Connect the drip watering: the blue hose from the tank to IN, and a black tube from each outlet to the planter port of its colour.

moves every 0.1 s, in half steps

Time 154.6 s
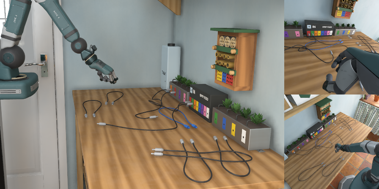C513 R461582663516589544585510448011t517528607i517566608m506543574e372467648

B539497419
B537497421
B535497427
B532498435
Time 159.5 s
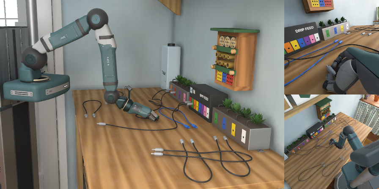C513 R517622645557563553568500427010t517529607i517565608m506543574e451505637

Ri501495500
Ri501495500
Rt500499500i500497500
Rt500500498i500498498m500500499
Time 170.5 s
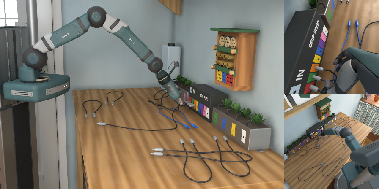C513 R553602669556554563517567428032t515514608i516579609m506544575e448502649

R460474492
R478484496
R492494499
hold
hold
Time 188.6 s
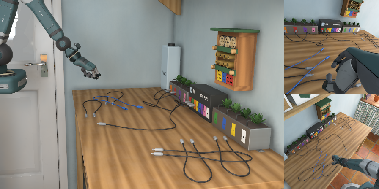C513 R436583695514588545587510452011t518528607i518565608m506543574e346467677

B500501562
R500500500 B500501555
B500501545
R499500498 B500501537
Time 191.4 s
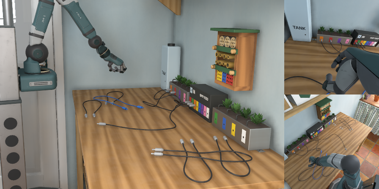C513 R466583744502588547597510476011t518528607i518565608m506543574e384467703

R515514467480486502500t497486504i497516504
R524520448470478507500t497482512i497523516
R531524436466474507500t498479516i498519516
R534526427464470508500t501484513i500510511
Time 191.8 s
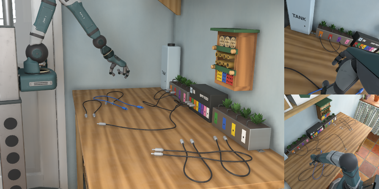C513 R470587734494596529599510488040t515511618i514588622m506543574e388468703

R538530419464468511500t501492506i501504503
R542532411468472513500
R546534406474480511500t500499501
R546538403481490508500
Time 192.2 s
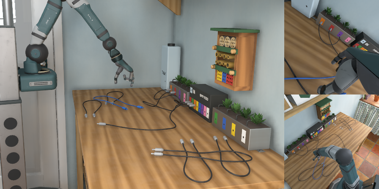C513 R477593716482598504598518504050t516503624i515592625m506543574e399472700

R545540401489500505500t499498500
R542540408495510503500
R538538416498516501500
R531532431499516498500
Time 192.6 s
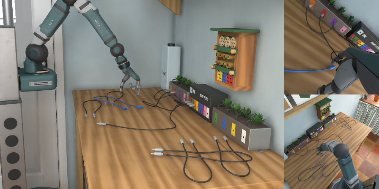C513 R486602698478598500598522499052t515501624i515592625m506543574e411478695

R523522446499512498500
R511510470
R503504488
hold
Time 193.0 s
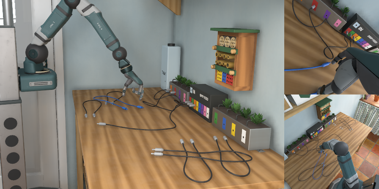C513 R489605691479598501597521493052t515501624i515592625m506543574e414481692

hold
hold
R501514514500498500500
R504530529500494500500
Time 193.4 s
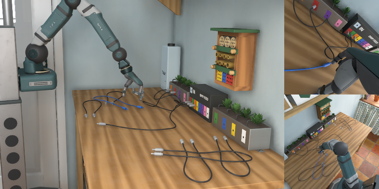C513 R489607692479598501598521495052t515501624i515592625m506543574e415481692

R505538531500494500500
R502538520499496498500
R499534508
R497530500
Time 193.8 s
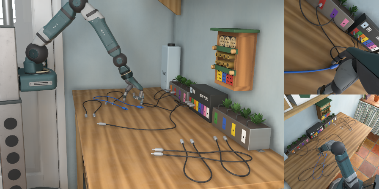C513 R490614696480598501598520497052t515501624i515592625m506543574e420485694

R487518485500504500500
R476506470500508500500
R470496465500508500500
R473486470500508500500
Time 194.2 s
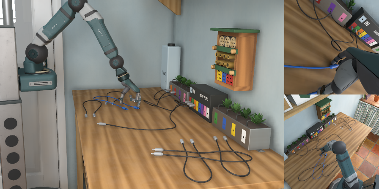C513 R485615690480598502598520493052t515501624i515592625m506543574e419485692

R487464485500504500500
R499442498500500500500
R505438506
R506450505
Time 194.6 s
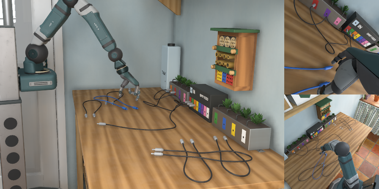C513 R485605690480598502598520492052t515501624i515592625m506543574e412479692

R505472504
R501490502
hold
hold
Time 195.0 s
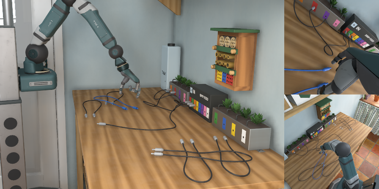C513 R485602690480598502598520492052t515501624i515592625m506543574e410478692

R502500499507516510500t500503499i500496497
R503500498517536520500t501510493i500487483
R505500497521556529500t501514485i501487483
R504500495523570535500t500511484i501490486
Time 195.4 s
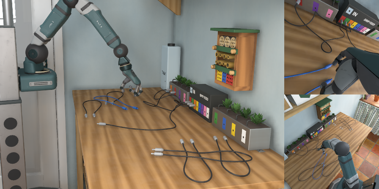C513 R485602691468592521587537468033t516513615i516578610m506543574e413480691

R504500495521578539500t500509488i501491495
R503500498515580541500t501510494i501490499
R503500498510582542500t501510498i501489500
R503500498504582544500t501511499i500495500
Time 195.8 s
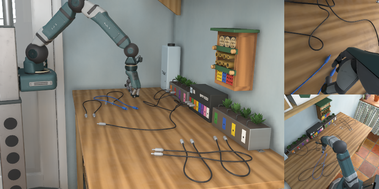C513 R486601691464580547549560437018t517522606i517568608m506543574e420485689

R503500498497580544500t500503500i500500499
R504500499492576543500t499497499i500498499m500500499
R504502502486574542500t500498500i500498500m500501500
R504502502480572544500t500502500m500500501
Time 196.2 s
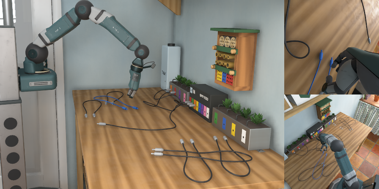C513 R487601691473573563481560422015t517525606i518565607m506544574e428494689

R504504502477566544500t501503501m500500501
R506508501472562543500t501503500
R506512501469556539500t501502499i501496499m500500499
R507518500466550539500t500502500i500499500m500500499
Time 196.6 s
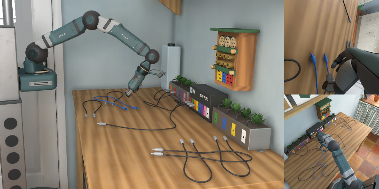C513 R488603691477577559439536429011t518528606i518564607m506543574e437506689

R509530499467544536500t500502499i500497499
R510542497469538532500t500501501i500502501m500500501
R509550496475528523500m500500501
R508548497482518516500i500502501
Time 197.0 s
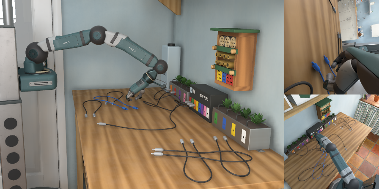C513 R490612690473584547416503446009t518530607i518564608m506543574e445525690

R505530497491510509500
hold
R500500500500500500500
hold
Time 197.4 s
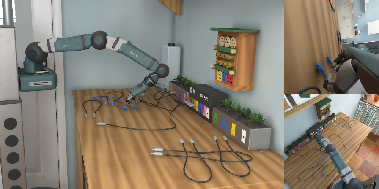C513 R490615690472585545414500448009t518530607i518565608m506543574e447531690

R500502500
R505518497
R508532494500502497500
R509536496
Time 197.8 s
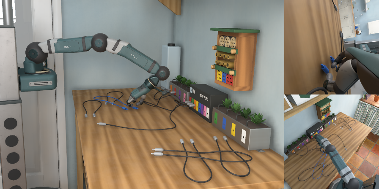C513 R492619690473585545414500449009t518530607i518565608m506543574e447535689

R503530498
R500520500500500500500
hold
Rt500499500
hold
Rt500505500i500495500
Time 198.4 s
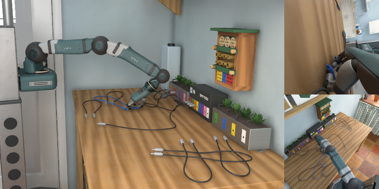C513 R492622689473585545414500449010t517530607i518565608m506543574e448538689

hold
hold
Ri500495500
Rt500498500i500499500
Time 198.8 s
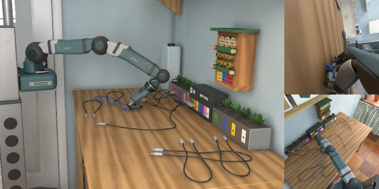C513 R492622689473585545414500449003t517534607i518561608m506543574e448538689

Rt501500498i501496498m500500499
Rt501505496i501493496m500500497
Rt501508495i502491495
R500500500502498499500t501508497i502492497m500500497
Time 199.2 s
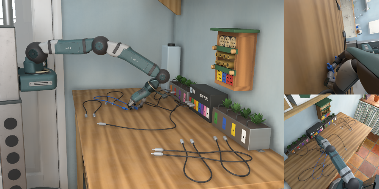C513 R492622690473585545414500449002t518535605i518559607m506543572e448538689

R500496500509492491500t501508497i502491496m500500497
R500490500516484481500t501507497i501492497m500500497
R501486502522474469500t501508496i501491495m500500497
R501480504526466464500t501507497i501492496m500500497
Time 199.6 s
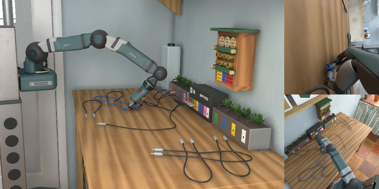C513 R492621690479583551421516441001t518535606i519558607m506543569e446527689

R500480507525460460500t500508496i501491495m500500497
R503482510522456459500t500509496m500500497
R504484512520454459500t501510495i502489495m500500497
R504486512518452460500
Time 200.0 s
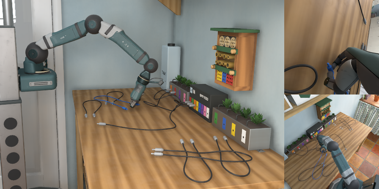C513 R493617692484579559447544428001t518535606i518558608m506543566e439510689

R505490514514450461500m500501498
R505492514511450460500
R505496514506448461500
R504498512505448462500
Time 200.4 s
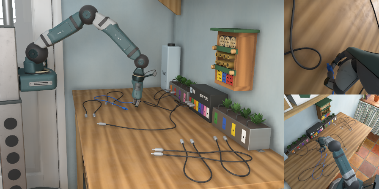C513 R494615694485578561490560421001t518535606i520558608m506544563e432499690

R505502511500448463500
R507504513498448462500
R507506513495448462500
R505508514490448463500
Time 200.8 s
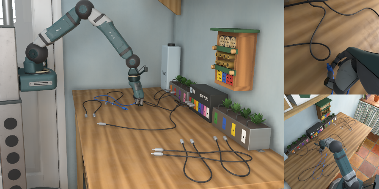C513 R495616697484583554542555428002t518535606i520558608m506544563e428493692

R504510512488448462500
R504512512485448462500
R505514511482450461500
R504516509479452464500
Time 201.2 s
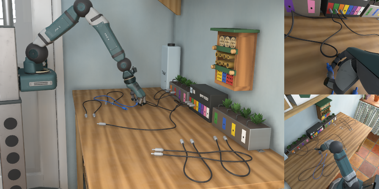C513 R496619699490592539578532446001t519535606i520558608m506544563e426491693

R503516508478456466500t500510496i500490495m500501499
R502518506477462468500t500511495i501490494
R501516504480470472500i501489494
R501512502484478482500
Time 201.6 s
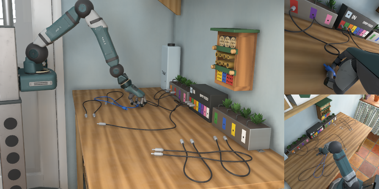C513 R497622699501597524594507466001t519535606i519557608m506545562e427492694

R501506502490488490500i502491495
Rt500511495i502490494
R500504503
hold
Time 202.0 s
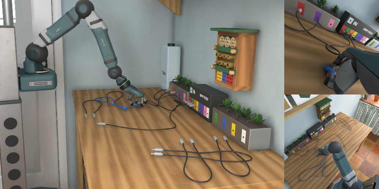C513 R497623699506598519596499473001t518536606i518557608m506545562e427493694

R500504500503502500500t501509496i502491495
R500504500509512496500t500508497i501492496
R498504501519522492500t500506498i501494497
R498506501529534486500t500505498
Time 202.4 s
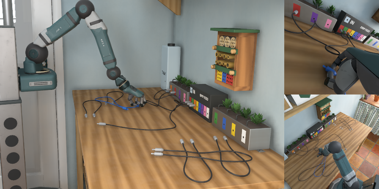C513 R497623699511596524594497466001t518535606i518557608m506545562e428493694

R498506501536540479500i501495498
R498506501540542474500t500504498
R498506501544540469500i501496498m500500501
R500506500542534465500
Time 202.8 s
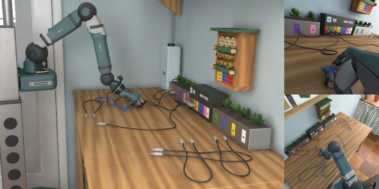C513 R498623700537583542580494440002t518535606i519557608m506545562e431497693

R499506498539528465500t500504499m500499502
R500506500534522468500
R500506500527516476500t500503499
R500506500517508486500m500500501
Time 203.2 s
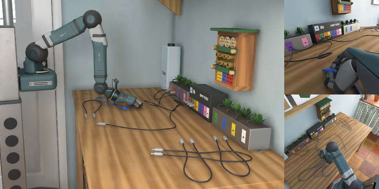C513 R498622700560561551568493427001t518535606i519557608m506545564e437507693

hold
hold
Rm500500501
Rt501510496i502490495m500499502
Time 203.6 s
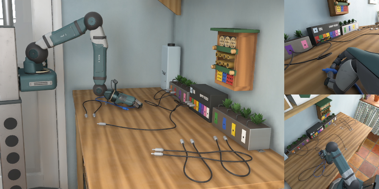C513 R498622700562558552567493426001t518535606i519557608m506545564e438508693

Rt502518490i503483489
Rt503526482i505476481m500500501
Rm500501499
R503500500t503526481m500501498
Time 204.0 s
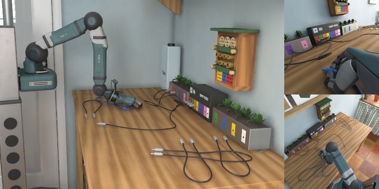C513 R498622700562559552567493426000t518536606i519558608m506544565e438508693

R502480503504500502500
R504456512507500503500i506475480
R509436533512500506500t503523484i505477483m500501498
R514430557520498510500t502519488i504480487m500501497
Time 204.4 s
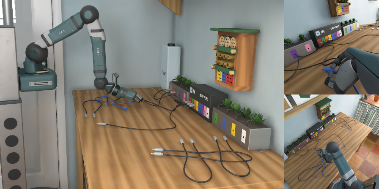C513 R500612705560557556568500426000t518536606i518558609m506545563e433500695

R516432574526498516500t502516491i504484490
R519440585528498519500t502513493i503486492
R520456594530500521500t502515491i503484490m500500501
R524472601528500522500t502518489i504482488
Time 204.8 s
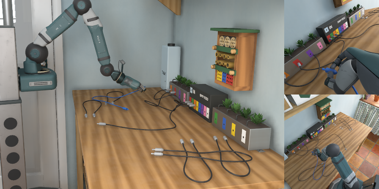C513 R503601723553552567566524429001t518536606i519557609m507546561e423488702

R525488607527500525500t503521486i505480485
R524496609525502524500t504523484i505478483
R522500610525504524500t504525482i506476481
R524502609523506525500t504526481i506475480
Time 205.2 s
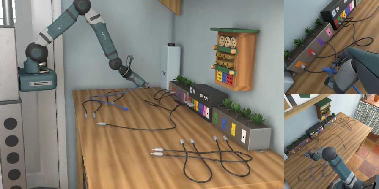C513 R508600746546547575558548435001t518536606i518557609m506546562e421488711

R524502609521506526500
R522502610519508526500
R521502608517510527500
R522502610515512528500
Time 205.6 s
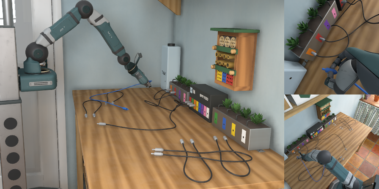C513 R513601768542546579543567439001t518536606i518557609m506546562e422493720

R524500609513512528500
R524500609511514526500
R526504602510516525500
R533510590508514521500
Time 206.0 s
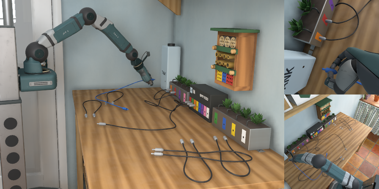C513 R519601790541547578522578441001t518536606i518557609m506546562e425502730

R541516567505510514500
R548520542503508508500
R546520523
R539518514t504525482i506476481
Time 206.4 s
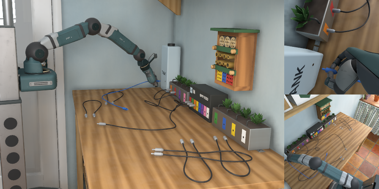C513 R528606798542548577515580441001t518536606i518557609m506546562e431516736

R525512507t503523484i505478483
Rt503519488i504481487m500500499
Rt502515491i503485490
Rt502513493i503487492
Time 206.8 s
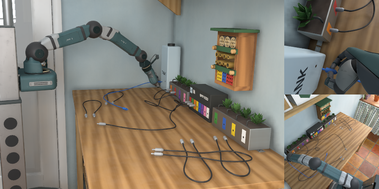C513 R530607799543548577516579441001t518536606i519557609m507546561e432520736

R500500497500502500500
hold
R500498500500500500500m500500501
R501498502500500500500
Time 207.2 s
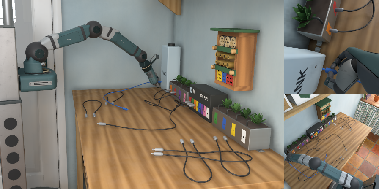C513 R530607799543548576515580441001t517536606i518557609m507546561e432520736

R504494502502508503500
R507490500506514508500
R511492502505512506500
R514496502
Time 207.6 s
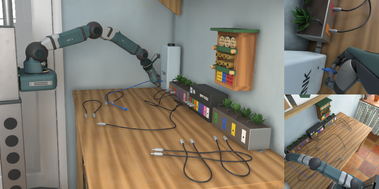C513 R532605799547548575508582443001t517536606i518557609m506546562e433521737

R515500504
R514500502
R511500502500500500500
R511500502
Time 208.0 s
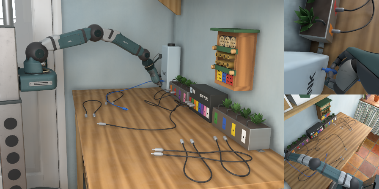C513 R534605800547548574508581443001t517536606i518557609m506546562e434524737

R510498503
R510498503
Rt502515492i503486491
R506496501t503517490i504483489
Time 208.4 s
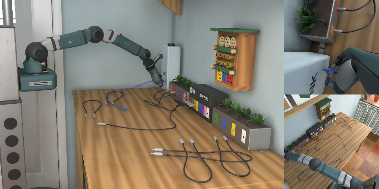C513 R536605800547548574508581442001t517536606i518557609m506546562e434527737

Rt504520488i505481487
Rt504522486i505479484
Rt505524483i506477482
R508496504t505526481i506475479
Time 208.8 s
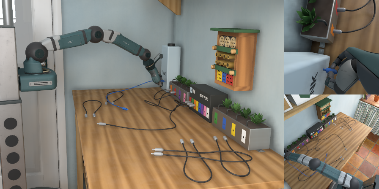C513 R536605800547548574508581442001t517536606i518558609m506546562e434526737

R513492508
R521490509
R529488513
R529488513
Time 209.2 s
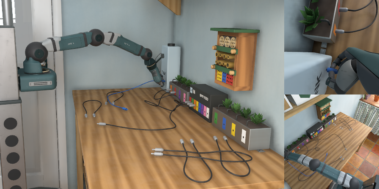C513 R538605801546549574507581442000t515538605i518559609m506546562e435531738

R527490513
R520488508
Rt507523484
hold
hold
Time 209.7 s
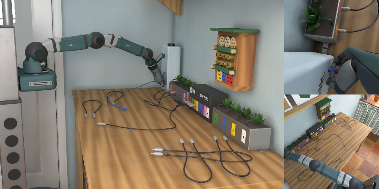C513 R539605802547549574507581442000t515538604i518560609m506546562e436535738

R511492505
R506494501
R500496500
R499498498
